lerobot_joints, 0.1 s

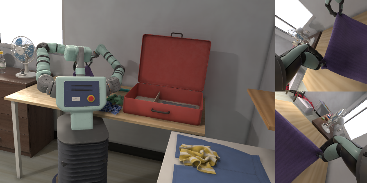R joints 107 50 -42 66 123 -97 12, 689 -119 222, 5 7 -100, 53 84 9, 0, tips 12 36 102, 14 50 104, 4 48 104. L joints 151 41 -90 104 135 -122 153, 499 0 223, 5 7 -100, -92 -38 -7, 0, tips 13 -37 102, 14 -49 105, 4 -47 104. Torso joints 86. Base. Camera -1589 150 748, 90 -30 -31, -29 -95 8
{"right_j1.pos": 106.9, "right_j2.pos": 50.4, "right_j3.pos": -41.7, "right_j4.pos": 65.6, "right_j5.pos": 123.1, "right_j6.pos": -97.3, "right_j7.pos": 11.9, "right_grip.pos": 0, "right_thumb_x.pos": 12.4, "right_thumb_y.pos": 36.1, "right_thumb_z.pos": 102.1, "right_index_x.pos": 13.9, "right_index_y.pos": 49.6, "right_index_z.pos": 104.3, "right_middle_x.pos": 3.7, "right_middle_y.pos": 48.4, "right_middle_z.pos": 104.2, "left_j1.pos": 150.9, "left_j2.pos": 41.3, "left_j3.pos": -89.7, "left_j4.pos": 104.5, "left_j5.pos": 135.3, "left_j6.pos": -121.8, "left_j7.pos": 153.0, "left_grip.pos": 0, "left_thumb_x.pos": 12.9, "left_thumb_y.pos": -37.2, "left_thumb_z.pos": 101.8, "left_index_x.pos": 13.9, "left_index_y.pos": -49.5, "left_index_z.pos": 104.6, "left_middle_x.pos": 3.7, "left_middle_y.pos": -46.7, "left_middle_z.pos": 103.6, "t1.pos": 86.4, "forward.pos": 0.0, "left.pos": 0.0, "turn_left.pos": 0.0}

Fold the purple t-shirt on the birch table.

{"right_j1.pos": 106.9, "right_j2.pos": 50.5, "right_j3.pos": -41.7, "right_j4.pos": 65.7, "right_j5.pos": 123.2, "right_j6.pos": -97.3, "right_j7.pos": 12.1, "right_grip.pos": 0, "right_thumb_x.pos": 16.0, "right_thumb_y.pos": 57.3, "right_thumb_z.pos": 91.0, "right_index_x.pos": 16.3, "right_index_y.pos": 31.9, "right_index_z.pos": 96.5, "right_middle_x.pos": 3.6, "right_middle_y.pos": 41.8, "right_middle_z.pos": 100.5, "left_j1.pos": 150.9, "left_j2.pos": 41.4, "left_j3.pos": -89.8, "left_j4.pos": 104.6, "left_j5.pos": 135.3, "left_j6.pos": -121.7, "left_j7.pos": 153.0, "left_grip.pos": 0, "left_thumb_x.pos": 15.8, "left_thumb_y.pos": -56.9, "left_thumb_z.pos": 91.2, "left_index_x.pos": 16.8, "left_index_y.pos": -30.8, "left_index_z.pos": 96.4, "left_middle_x.pos": 4.1, "left_middle_y.pos": -40.6, "left_middle_z.pos": 100.6, "t1.pos": 86.5, "forward.pos": 0.0, "left.pos": -0.1, "turn_left.pos": 0.0}
